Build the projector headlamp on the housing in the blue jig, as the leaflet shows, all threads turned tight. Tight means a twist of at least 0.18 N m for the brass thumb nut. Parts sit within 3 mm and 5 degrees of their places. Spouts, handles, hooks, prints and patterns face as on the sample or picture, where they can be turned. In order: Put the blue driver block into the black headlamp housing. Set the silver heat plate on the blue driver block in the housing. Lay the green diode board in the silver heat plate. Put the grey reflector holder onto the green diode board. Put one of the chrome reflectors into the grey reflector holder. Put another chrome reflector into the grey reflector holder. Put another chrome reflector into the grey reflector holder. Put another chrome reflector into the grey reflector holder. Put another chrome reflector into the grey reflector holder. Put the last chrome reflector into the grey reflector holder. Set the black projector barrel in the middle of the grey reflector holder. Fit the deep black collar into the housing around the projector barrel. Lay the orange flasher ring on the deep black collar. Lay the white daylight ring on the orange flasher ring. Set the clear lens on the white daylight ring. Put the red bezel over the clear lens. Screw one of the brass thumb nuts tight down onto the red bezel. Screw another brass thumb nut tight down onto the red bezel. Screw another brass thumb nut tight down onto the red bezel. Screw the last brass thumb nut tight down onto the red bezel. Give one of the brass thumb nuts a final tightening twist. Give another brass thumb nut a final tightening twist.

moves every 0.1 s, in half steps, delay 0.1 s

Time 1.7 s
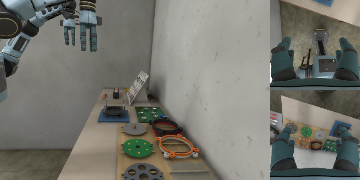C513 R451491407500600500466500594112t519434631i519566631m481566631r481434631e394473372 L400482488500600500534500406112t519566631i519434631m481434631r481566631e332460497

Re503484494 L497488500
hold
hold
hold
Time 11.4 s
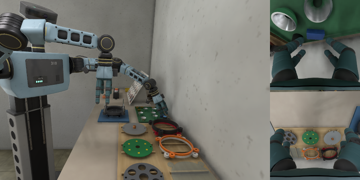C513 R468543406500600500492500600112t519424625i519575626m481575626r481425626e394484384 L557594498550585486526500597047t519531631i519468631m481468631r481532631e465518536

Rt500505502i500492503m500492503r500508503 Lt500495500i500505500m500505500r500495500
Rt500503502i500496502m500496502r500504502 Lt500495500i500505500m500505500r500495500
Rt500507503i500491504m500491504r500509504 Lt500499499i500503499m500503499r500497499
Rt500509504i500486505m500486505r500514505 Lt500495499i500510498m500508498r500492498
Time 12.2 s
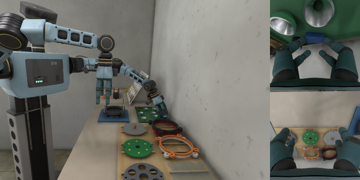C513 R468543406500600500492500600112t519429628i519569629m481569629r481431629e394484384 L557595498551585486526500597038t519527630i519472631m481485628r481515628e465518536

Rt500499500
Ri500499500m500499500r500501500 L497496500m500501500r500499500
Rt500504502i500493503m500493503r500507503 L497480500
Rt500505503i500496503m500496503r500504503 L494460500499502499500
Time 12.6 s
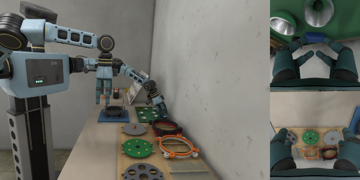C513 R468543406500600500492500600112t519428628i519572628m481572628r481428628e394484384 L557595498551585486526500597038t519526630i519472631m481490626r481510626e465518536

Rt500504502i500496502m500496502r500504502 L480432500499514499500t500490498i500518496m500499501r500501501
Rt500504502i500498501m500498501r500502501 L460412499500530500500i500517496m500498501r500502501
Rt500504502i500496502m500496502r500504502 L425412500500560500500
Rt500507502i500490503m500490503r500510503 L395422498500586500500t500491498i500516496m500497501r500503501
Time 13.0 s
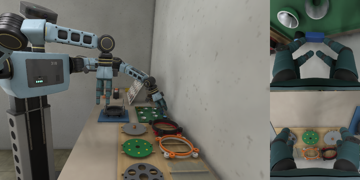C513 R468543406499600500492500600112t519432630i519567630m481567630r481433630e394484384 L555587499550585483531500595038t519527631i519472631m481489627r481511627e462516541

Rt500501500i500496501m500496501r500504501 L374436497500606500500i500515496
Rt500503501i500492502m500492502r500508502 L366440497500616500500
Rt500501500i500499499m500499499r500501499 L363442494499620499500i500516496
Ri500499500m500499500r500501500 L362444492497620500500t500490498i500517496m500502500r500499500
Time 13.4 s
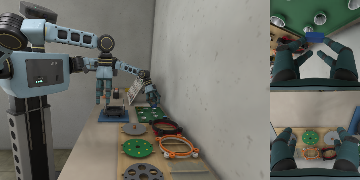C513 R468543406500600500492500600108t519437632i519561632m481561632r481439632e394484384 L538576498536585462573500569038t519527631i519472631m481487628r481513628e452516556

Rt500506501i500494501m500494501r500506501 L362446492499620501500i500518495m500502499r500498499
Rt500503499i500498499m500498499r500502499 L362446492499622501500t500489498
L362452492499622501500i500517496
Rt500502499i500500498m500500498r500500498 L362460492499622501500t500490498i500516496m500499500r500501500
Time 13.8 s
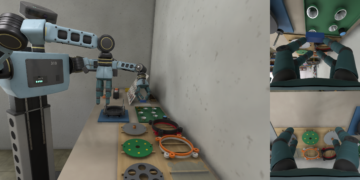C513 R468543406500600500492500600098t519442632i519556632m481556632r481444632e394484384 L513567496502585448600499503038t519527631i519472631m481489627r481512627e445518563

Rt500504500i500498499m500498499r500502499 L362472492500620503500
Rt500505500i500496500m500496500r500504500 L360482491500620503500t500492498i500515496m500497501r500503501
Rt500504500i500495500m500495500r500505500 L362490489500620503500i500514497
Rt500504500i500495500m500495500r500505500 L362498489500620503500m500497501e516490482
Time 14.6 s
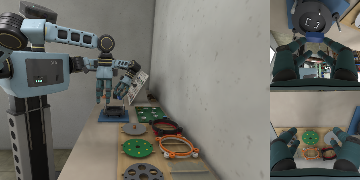C513 R468543406500600500492500600083t519450631i519549631m481549631r481451631e394484384 L470565494451585483533500405038t519527631i519472631m481486628r481514628e448516561

Rt500504500i500495500m500495500r500505500 L469590500500526503500
Rt500504500i500495500m500495500r500505500 L486580500t500490498i500516496m500500501r500500501
Rt500501500i500498500m500498500r500502500 L493552501t500491498m500499501r500501501
Rt500505500i500492500m500492500r500508500 L494526500i500515496m500498501r500502501
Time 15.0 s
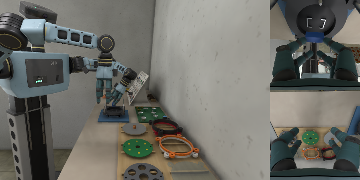C513 R468543406500600500492500600073t519455631i519544631m481544631r481456631e394484384 L465578494447585491517500401038t519526631i519472631m481488628r481512628e450517559

Rt500502500i500499500m500499500r500501500 Lt500492498i500514496r500502500
Rt500504500i500494500m500494500r500506500 Li500513497m500497500r500503500
Rt500500499i500502500m500502500r500498500 Lt500493499m500497501r500503501
Rt500499500 Lt500492498i500514497m500499500r500501500
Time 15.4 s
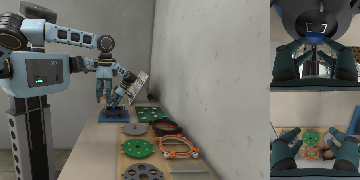C513 R468543406500600500492500600066t519458631i519540631m481540631r481460631e394484384 L465581494448585491517500401039t519527631i519472631m481485628r481515628e450518559

Rt500499500 Lt500490498i500517496m500503499r500497499
Lt500489497i500518495m500505498r500495498
Rt500503500i500496500m500496500r500504500 L499500499
Rt500507500i500490500m500490500r500510500 L500504497m500502499r500498499
Rt500501500i500499500m500499500r500501500 L501506496t500490498i500516496m500499501r500501501
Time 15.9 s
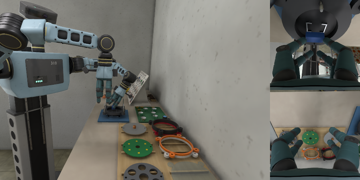C513 R468543406500600500492500600066t519459631i519541631m481541631r481459631e394484384 L465581494448585491517500401038t519526631i519472631m481489627r481511627e450518559

Rt500505499i500493499m500493499r500507499 L501508496499500499500
Rt500503500i500498500m500498500r500502500 L501508496t500491498i500515496m500498501r500502501
Rt500505499i500493499m500493499r500507499 L500510497m500498501r500502501
Rt500504500i500497500m500497500r500503500 L499512499t500492499i500514497m500497501r500503501
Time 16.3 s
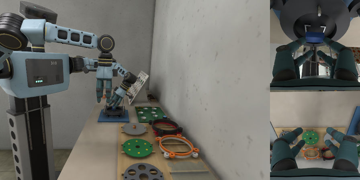C513 R468543406500600500492500600053t519465631i519534631m481534631r481466631e394484384 L466582493448585491517500401038t519527631i519472631m481487628r481513628e450518558

Rt500504500i500494500m500494500r500506500 L499514499i500513497
Rt500504500i500498500m500498500r500502500 L497516500t500492498
Rt500503500i500495499m500495499r500505499 L497514500
Rt500504500i500497500m500497500r500503500 L497514500t500493498i500512497m500498500r500502500
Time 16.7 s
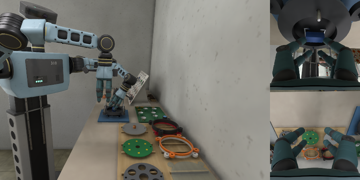C513 R468543406500600500492500600044t519469631i519530631m481530631r481470631e394484384 L466585493448585491517499401038t519527631i519472631m481485629r481515629e451518558

Rt500502500i500496500m500496500r500504500 L497512500r500501500
Rt500506499i500490498m500490498r500510498 L497510500t500491498i500514496m500501499r500499499
Rt500501500i500498500m500498500r500502500 Lt500488497i500518495m500505498r500495498
Rt500506500i500492499m500492499r500508499 Lm500506498r500494498
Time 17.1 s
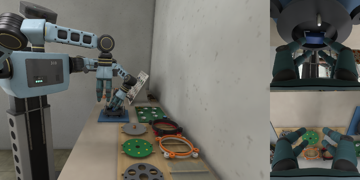C513 R468543406500600500492500600033t519474630i519523630m481523630r481477630e394484384 L466586493448585491517499401038t518527631i519472631m481485628r481515628e451518558

Rt500499501i500505501m500505501r500495501
L494504500i500519495
Ri500506501m500506501r500494501
hold
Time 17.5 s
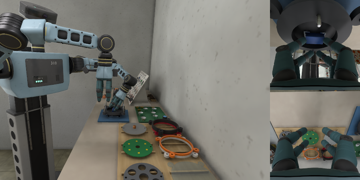C513 R468543406500600500492500600036t519473631i519526631m481526631r481474631e394484384 L466586493448585491517499401038t518527631i519472631m481489627r481510627e451518558

Rt500502500i500496500m500496500r500504500 L494500500i500517496m500499501r500501501
Rt500506498i500490498m500490498r500510498 L496496501
Rt500501500i500498500m500498500r500502500 L499494501
Rt500505499i500494499m500494499r500506499 L501494501t500490498i500516497m500499501r500502501
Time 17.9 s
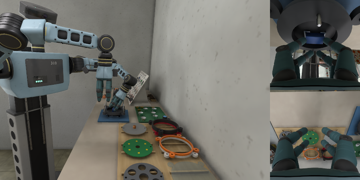C513 R468543406500600500492500600028t519477630i519521630m481521630r481479630e394484384 L466586493448585491517499401038t518527631i519472631m481489628r481511627e451518558

Rt500500501i500499500m500499500r500501500 L503496500i500515497m500498500
Rt500505499i500492498m500492498r500508498 L504496499t500491498i500514497m500498500r500503500
Rt500499501i500503501m500503501r500497501 L504498499t500492499i500513497m500497501r500503501
L501500499m500497501r500503501
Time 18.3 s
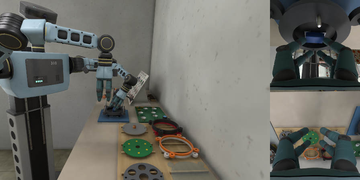C513 R468543406500600500492500600022t519479630i519518629m481518629r481482629e394484384 L467586493448585491517499401038t518527631i519472631m481487628r481514628e451518557

L500502500t500491498i500515496m500499500r500500501
L497504500r500499500
Rt500499500 L494504500i500514497r500500499
L494504500t500492498i500513497m500499500r500501500
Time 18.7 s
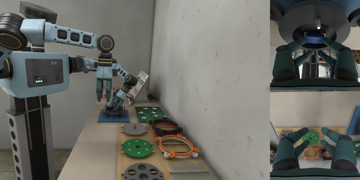C513 R468543406500600500492500600029t519477631i519523631m481523631r481477631e394484384 L467586493448585491517499401038t518527631i519472631m481486628r481514629e452518557

L493502498r500502500
L493502498
L493502498t500491498i500515497m500501500r500499500
L494502500t500490498i500517496m500503500r500496499
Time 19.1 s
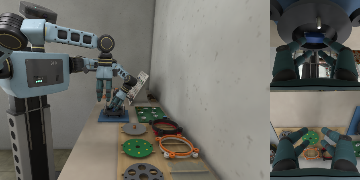C513 R468543406500600500492500600030t519476631i519523631m481523631r481477631e394484384 L467587493448585491517499401038t518527631i519472631m481485628r481515628e451518557

Lt500489497i499518495m500504499r500495498
Lr500497499
Lt501490498i499516496m500501500r500500499
Lt501492498i499515496m500498500r500502501
Li499514497m500497501r500503501
Lt500496499i500507498m500499500r500501500
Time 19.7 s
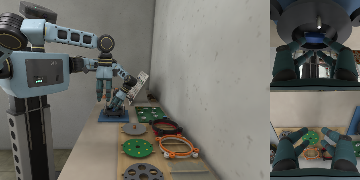C513 R468543406500600500492500600030t519476631i519523631m481523631r481477631e394484384 L466587493448585491517499401039t519527631i519472631m481487628r481513628e451518557

Lt499500500i500499500m500501500r500499500
Lt499502500i500498500m500499500r500500499
Lt500504500i500496500m500497500r500503500
Lt500509500i500491500m500485502r500515502
Lt500509500m500483502r500518503
Lt500503500i500497500m500484502r500516503
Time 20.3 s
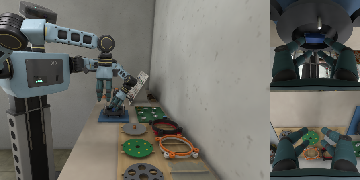C513 R468543406500600500492500600030t519476631i519523631m481523631r481477631e394484384 L466587493448585491517499401051t518533631i519466631m481480629r481520628e451518557

Li500501500m500490502r500510502
L497490500m500494501r500506501
L497474500
L497452500m500498500
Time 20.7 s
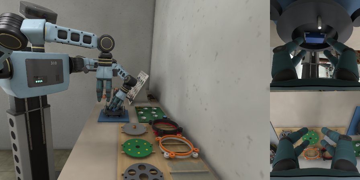C513 R468543406500600500492500600030t519476631i519523631m481523631r481477631e394484384 L466586493448585491517499401054t518535631i519465631m481467631r481533631e451518558

L496428499
L496410499r500501500
L497402500
L497408500
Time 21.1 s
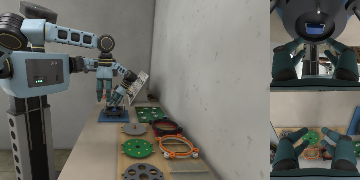C513 R468543406500600500492500600030t519476631i519523631m481523631r481477631e394484384 L466575493449585490517499401053t518535631i519465631m481466631r481534631e449517559

L497424500
L497446500
hold
hold
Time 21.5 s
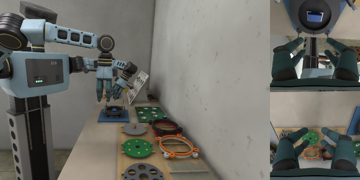C513 R468543406500600500492500600030t519476631i519523631m481523631r481477631e394484384 L466564493448585491517499401053t518535631i519465631m481466631r481534631e449516560

hold
L496496499
hold
hold
B500500503
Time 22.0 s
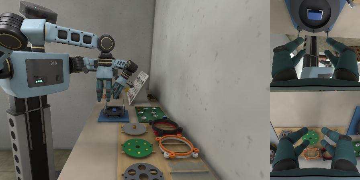C513 R468543406500600500492500600030t519476631i519523631m481523631r481477631e394484384 L466563493448585491517499401053t518535631i519465631m481466631r481534631e449516560

B501499513
B503498528
B505497542
B507497553
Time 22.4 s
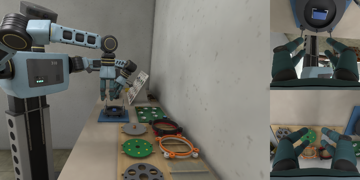C513 R473543413500600500485500599030t519476631i519523631m481523631r481477631e401484386 L465563500449585487524499403053t518535631i519465631m481466631r481534631e443516565

R497500500 B508496563
B508496570
B508495573
B508495573
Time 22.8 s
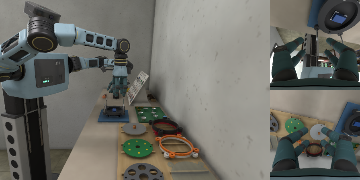C513 R483544432499600500468500595030t519476631i519523631m481523631r481477631e414484391 L460563516452585478540499409053t518535631i519465631m481466631r481534631e429516575

B508496571
B508496565
B507496556
B505497546
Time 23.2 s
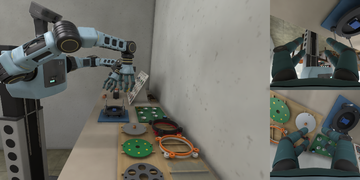C513 R490543455500600500449500586030t519476631i519523631m481523631r481477631e432484402 L450563533458585469558499419053t518535631i519465631m481466631r481534631e407516584

R496498496501500499500 B504498533
B502499518
hold
hold
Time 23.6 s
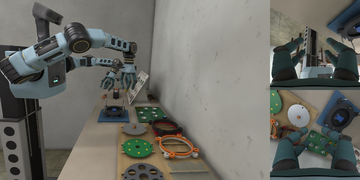C513 R491543465500600500442500582030t519476631i519523631m481523631r481477631e439484408 L445563539460585465565499424053t518535631i519465631m481466631r481534631e396516587

hold
hold
hold
Rt500499500i500501500m500501500r500499500 L511492511503474497500
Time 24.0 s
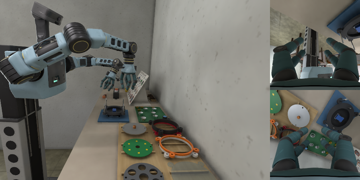C513 R491543465500600500442500582030t519476631i519523631m481523631r481477631e439484408 L445563539460585465565499424053t518535631i519465631m481466631r481534631e396516587

R499502496 L524484527507446493500
R503518489500496500500 L538476542511416492500
R510542479500492500500i500501500m500501500r500499500 L546472550514400492500
R523574464500488500500 L552470553517392492500
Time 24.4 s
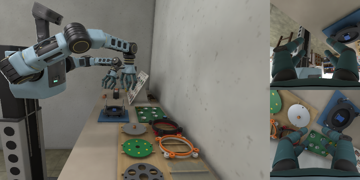C513 R492545464500600500441500581032t519475631i519524631m481524631r481476631e439484408 L450561543474587459584500446053t518535631i519465631m481466631r481534631e392517588

R535604452500484500500 L553470555520388495500
R542624443500480500500 L554468553520388497500
R546636438500478500500 L554468553520386500500
R545638437501476499500 L554468553520386503500
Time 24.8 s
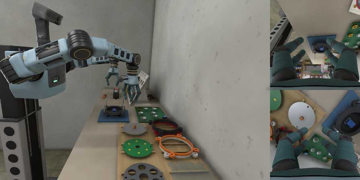C513 R499564456499600500433500574032t519475631i519524631m481524631r481476631e444494404 L460556554504593463599501512053t518535631i519465631m481466631r481534631e384518589

R542632440500478497500 L553470552518388505500
R535610450500482497500 L550472546515396507500
R526584461499486499500 L543474539513410507500
R516552473 L529482527508438506500
